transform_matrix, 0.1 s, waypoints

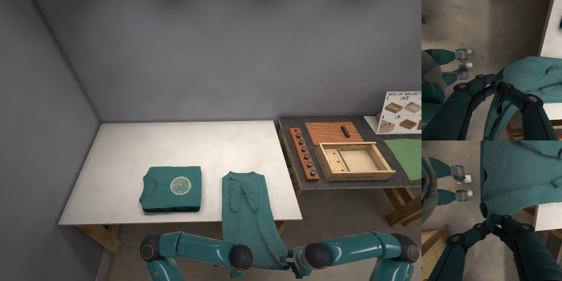R 317 -109 237, 8 1 -100, 100 1 8, 0, tips 0 -7 146, 12 6 147, -12 4 147. L 314 120 233, 8 0 -100, 100 1 8, 0, tips 0 13 144, 12 0 147, -12 0 146. Base. Camera 137 210 1201, 65 0 -76, 0 -100 -1
right matrix: -0.013 0.997 0.079 0.317 1.000 0.012 0.015 -0.109 0.014 0.079 -0.997 0.237; gripper: 0.000; thumb: 0.000 -0.007 0.146; index: 0.012 0.006 0.147; middle: -0.012 0.004 0.147
left matrix: -0.010 0.996 0.085 0.314 1.000 0.010 0.002 0.120 0.002 0.085 -0.996 0.233; gripper: 0.000; thumb: 0.000 0.013 0.144; index: 0.012 0.000 0.147; middle: -0.012 0.000 0.146
base: 0.000 0.000 0.000

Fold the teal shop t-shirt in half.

right matrix: -0.013 0.996 0.090 0.312 1.000 0.012 0.015 -0.110 0.013 0.090 -0.996 0.242; thumb: 0.000 0.025 0.123; index: 0.012 -0.021 0.131; middle: -0.012 -0.022 0.131
left matrix: -0.010 0.996 0.086 0.309 1.000 0.010 0.002 0.119 0.001 0.086 -0.996 0.238; gripper: 0.001; thumb: 0.000 -0.017 0.126; index: 0.012 0.025 0.131; middle: -0.012 0.024 0.130
